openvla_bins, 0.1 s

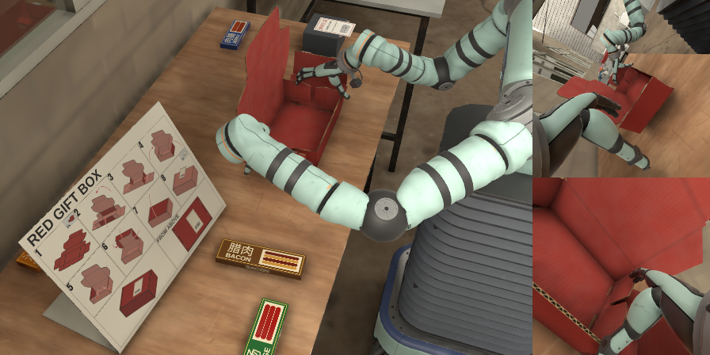R 151 -231 1566, -3 61 79, -92 -32 22, 81, tips 13 -31 89, 18 110 89, 3 110 91. L -24 -53 1251, -14 50 85, -36 78 -51, 80, tips 14 8 104, 17 -88 105, 3 -81 106. Base. Camera 1033, 0 -70 -72

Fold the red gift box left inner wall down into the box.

128 128 128 128 128 128 255 128 128 128 128 128 128 128 128 128 128 128 128 128 128 128 255 128 128 128 128 128 128 128 127 128 128 128 128
